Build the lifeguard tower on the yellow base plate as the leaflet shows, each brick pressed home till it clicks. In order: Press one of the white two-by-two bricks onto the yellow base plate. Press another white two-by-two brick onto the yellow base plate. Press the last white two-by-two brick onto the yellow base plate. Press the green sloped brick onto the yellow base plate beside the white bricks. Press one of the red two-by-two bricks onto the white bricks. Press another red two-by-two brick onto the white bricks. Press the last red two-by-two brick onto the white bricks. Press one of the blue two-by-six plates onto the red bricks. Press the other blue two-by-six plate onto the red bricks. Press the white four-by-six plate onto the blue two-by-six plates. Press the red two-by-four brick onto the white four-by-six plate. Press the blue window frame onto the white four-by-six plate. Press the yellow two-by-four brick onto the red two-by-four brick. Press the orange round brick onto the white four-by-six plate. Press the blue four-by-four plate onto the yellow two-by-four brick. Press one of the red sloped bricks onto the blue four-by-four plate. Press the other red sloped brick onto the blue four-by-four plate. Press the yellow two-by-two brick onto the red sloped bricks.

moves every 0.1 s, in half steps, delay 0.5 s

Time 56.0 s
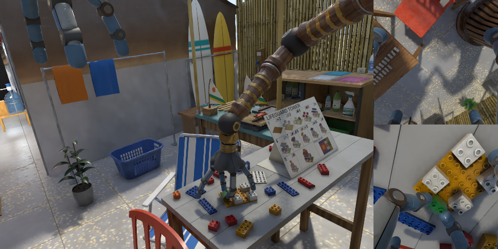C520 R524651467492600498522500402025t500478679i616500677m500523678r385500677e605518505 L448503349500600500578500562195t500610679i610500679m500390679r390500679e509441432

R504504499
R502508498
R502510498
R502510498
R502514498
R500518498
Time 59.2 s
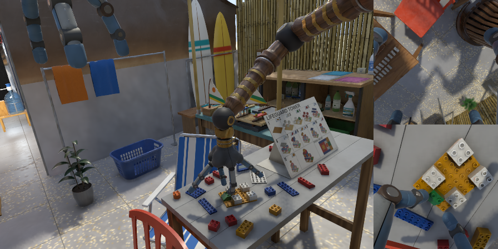C520 R525645467500600500523500403041t500470679i646500658m500531679r355500658e599512506 L448503349500600500578500562195t500610679i610500679m500390679r390500679e509440432

Rt500478494i488500505
Rt500491497
hold
hold
R497498493500502500500t500513500i494500500m500495500r506500500
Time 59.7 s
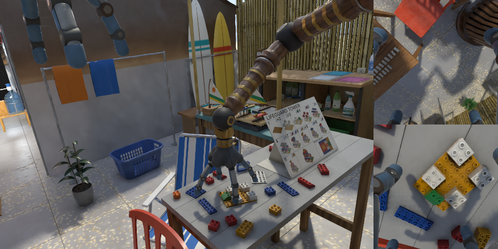C520 R525645467500600500523500403180t500399682i614500677m500599683r386500677e599512506 L448503349500600500578500562195t500610679i610500679m500390679r390500679e509440432

R494500487500504500500t500513500i489500500m500489500r512500500
R493500480500506500500t500511500i489500500m500488500r512500500
R490500476500510500500t500506500i489500500m500489500r511500500
R487498469500516500500t500505500i489500500m500489500r512500500
R485498461500520500500t500504500i489500500m500489500r512500500
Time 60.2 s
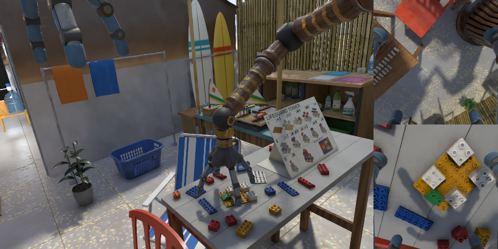C520 R525645467500600500522500402195t500392679i609500679m500608679r391500679e599513505 L448503349500600500578500562195t500610679i610500679m500390679r390500679e509440432

R480498454500526500500t500505500i489500500m500489500r512500500
R477500449500532500500t500506500i489500500m500489500r512500500e473526479
R477500447502534500500t500508500i489500500m500489500r512500500
R479498447502534500500t500508500i489500500m500489500r512500500
R479498447500536500500t500509500i489500500m500488500r512500500
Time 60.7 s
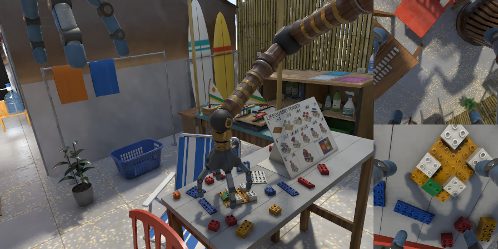C520 R521645460500600500510500400163t500407679i590500679m500590679r410500679e596516503 L448503349500600500578500562195t500610679i610500679m500390679r390500679e509441432

R477500449500536500500t500509500i488500500m500488500r512500500
R477500449500532502500t500509500i488500500m500488500r512500500
R480500452500530502500t500509500i488500500m500488500r512500500
R484500456500524500500t500509500i488500500m500488500r512500500e478520476
R486502463500518500500t500511500i488500500m500488500r512500500e478514478
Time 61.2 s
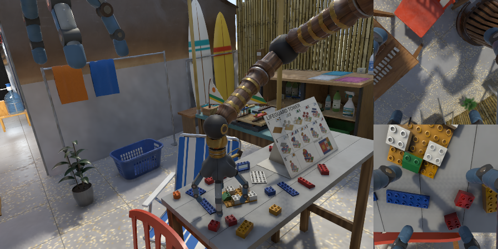C520 R515645446501600500477500403136t500418679i574500679m500573679r428500679e590524497 L448503349500600500578500562195t500610679i610500679m500390679r390500679e509441432

R487502471500514502500t500512500i487500500m500487500r512500500
R492502478500510502500t500512500i487500500m500487500r512500500
R495502483500506500500t500513500i487500500m500487500r512500500
R496504487500504500500t500513500i487500500m500487500r513500500
R499506494t500513500i487500500m500487500r513500500
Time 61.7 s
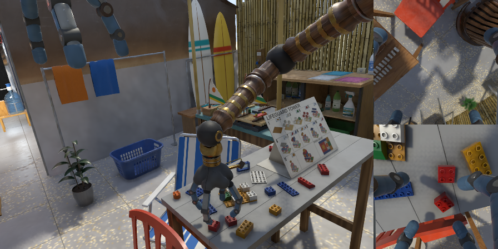C520 R509646433501600500452500412104t500433679i557500679m500556679r445500679e585531490 L448503349500600500578500562195t500610679i610500679m500390679r390500679e509441432

R502506498t500513500i494500500m500494500r506500500
R502506498t500513499i494500499m500494499r505500499
R502504498t500504499r503500499
R502502500t500506497i487500495m500488495r512500495
R502502500t500502500i498500500m500499500r501500500
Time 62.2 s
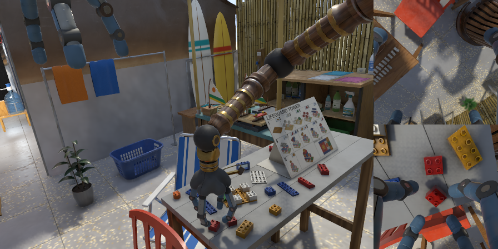C520 R507647429500600500447500415065t500453679i538500679m500537679r463500679e583534487 L448503349500600500578500562195t500610679i610500679m500390679r390500679e509441432

Rt500503501r499500501
Rt500502501
Rt500501500i499500500m501500500r500500501
Rt500508497i488500495m500488495r512500495
R502502498t500502500i501500500m500501500r499500500
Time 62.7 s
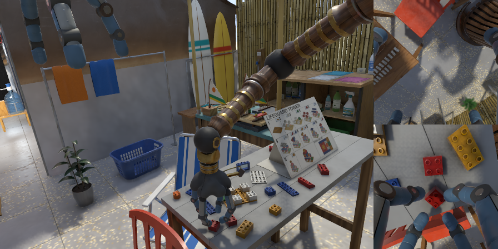C520 R507649429500600500447500415042t500465677i527500677m500527677r473500676e583535486 L448503349500600500578500562195t500610679i610500679m500390679r390500679e509440432

R502512498t500503499i497500499m500496499r504500498
R502524498t500498502i507500503m500507503r493500503
R502524500
R502518500t500500501i501500501m500501501r499500501
R502512498t500507500i493500500m500493500r507500500
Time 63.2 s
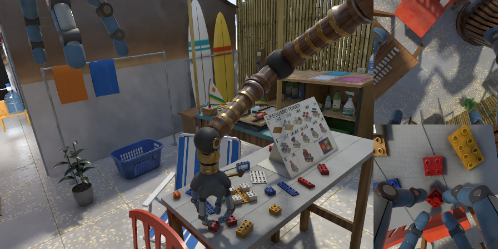C520 R507649429500600500447500415034t500471677i524500676m500525676r475500676e583535486 L448503349500600500578500562195t500610679i610500679m500390679r390500679e509440432

R502508498t500512500i488500500m500488500r512500500
Rt500512500i488500500m500488500r511500500
Rt500509500m500489500r508500500
Rt500508494i488500492m500488492r512500492
R502502498t500517488i475500483m500475483r525500483
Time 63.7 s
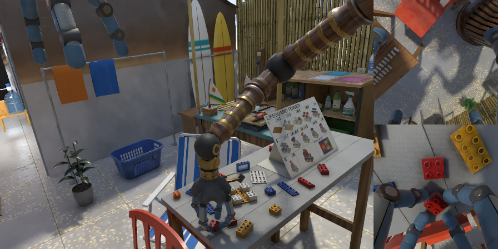C520 R507655429500600500447500415038t500470679i529500679m500529679r471500679e583538484 L448503349500600500578500562195t500610679i610500679m500390679r390500679e509440432

Rt500524483i466500475m500466474r534500475
Rt500523486i467500478m500468478r533500478
Rt500522486
Ri468500479r532500479
hold
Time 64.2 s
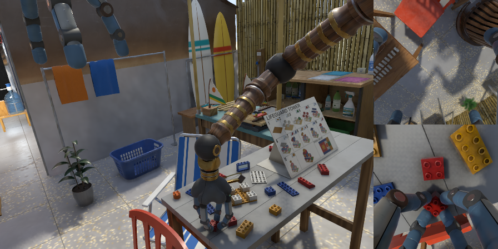C520 R507655429500600500447500415026t500477679i523500679m500522679r477500679e583538484 L448503349500600500578500562195t500610679i610500679m500390679r390500679e509441432

hold
R502484500
R506470503500504500500e499482514
R516456515500514500500
R529450530500528500500
R547458553500544500500
R564474571500554500500
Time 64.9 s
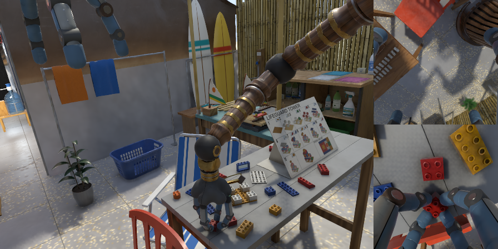C520 R507654429500600500447500415025t500478678i522500678m500522678r478500678e583537484 L448503349500600500578500562195t500610679i610500679m500390679r390500679e509440432

R571488580500560500500e601506535
R571498580500560500500e597506526
R562502570500550498500
R550502558500538498500
R537504541500526498500
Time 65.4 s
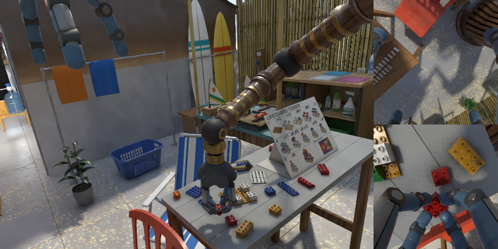C520 R517643441500600500423500436025t500478678i522500678m500522678r478500678e598535494 L448503349500600500578500562195t500610679i610500679m500390679r390500679e509440432

R527506529500516498500
R516508515500508500500
R506510503502504500500
R502510498
R500506498
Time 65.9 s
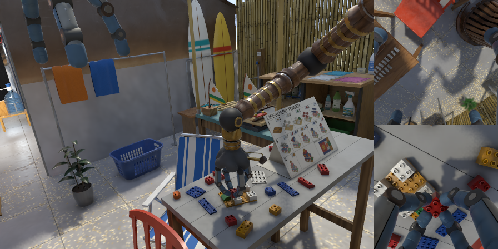C520 R532644459500600500403500474025t500478678i522500678m500522678r478500678e621536499 L448503349500600500578500562195t500610679i610500679m500390679r390500679e509440432

R500502498
R500500498
hold
hold
R498500498
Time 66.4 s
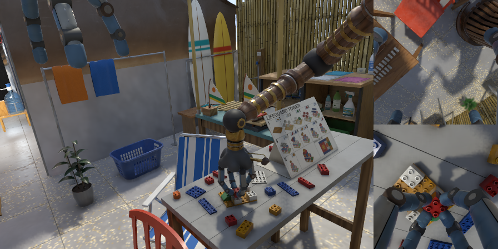C520 R534646461500600500402500478025t500478678i522500678m500522678r478500678e623538498 L448503349500600500578500562195t500610679i610500679m500390679r390500679e509440432

R498502498
R498506498
R500508500
R502510500
R502510498
R502514498
R502518498
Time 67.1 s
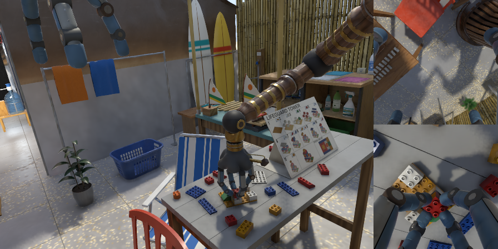C520 R533647461500600500402500478025t500478678i522500678m500522678r478500678e623538498 L448503349500600500578500562195t500610679i610500679m500390679r390500679e509440432

hold
hold
R502504498
R502498498t500517490i475500485m500476485r525500485
R502496498t500506497i491500496m500491496r509500496
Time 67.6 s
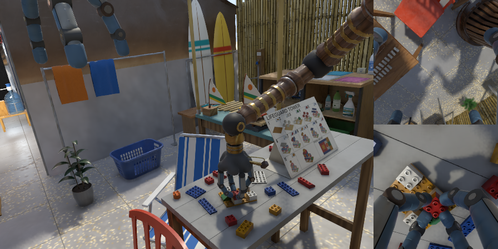C520 R533649461500600500402500478025t500478678i522500678m500522678r478500678e623539497 L448503349500600500578500562195t500610679i610500679m500390679r390500679e509441432

Rt500499500i500499500m500501500r499500500e495494503
R500496498t500499500i501500500
R500494498t500498500i501500500m500501500r499500500
R500490498t500498499i502500499m500501499r499500499
R502484498t500496499i505500499m500505499r496500499
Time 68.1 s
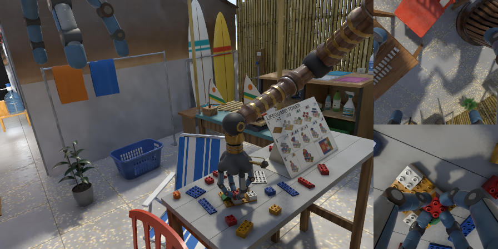C520 R533649461500600500402500478026t500477678i523500678m500522678r477500678e623539497 L448503350500600500578500562195t500610679i610500679m500390679r390500679e509441432

R502476500t500496500i506500500m500506500r494500500
R497470506i504500501m500505501r495500501
R483472527498494500500t500497501i504500501m500504501r496500501
R470478553498488500500
R457484580500482500500e464464518
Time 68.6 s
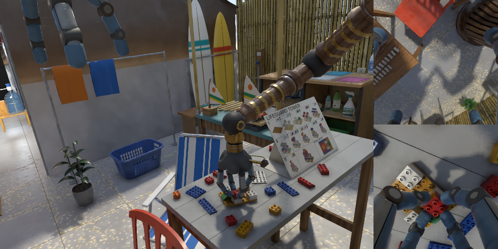C520 R533647461500600500402500478032t500473678i526500678m500525678r475500678e623538498 L448503349500600500578500562195t500610679i610500679m500390679r390500679e509440432

R448492596500478500500e453464514
R442496603500474500500e448470507
R443502599502474500500e447478500
R452508587502478502500e450490495
R463516570502484502500e455500490
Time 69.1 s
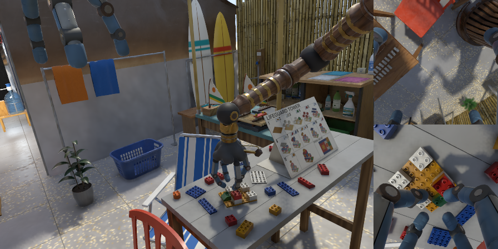C520 R527641472500600500405500470042t500469679i532500679m500531679r469500679e619531502 L448503349500600500578500562195t500610679i610500679m500390679r390500679e509441432

R475520548502490502500
R487522526502494500500
R496522509
R500518500
R502512498502500502500
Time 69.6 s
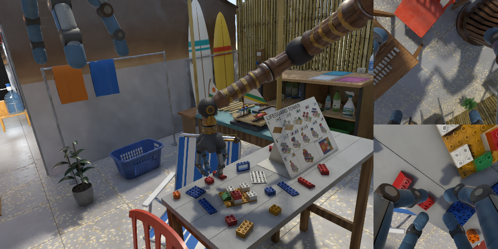C520 R512643498501600499413500450043t500469679i532500679m500531679r469500679e606526502 L448503349500600500578500562195t500610679i610500679m500390679r390500679e509440432

R502506498
R502502498
hold
hold
R500512498
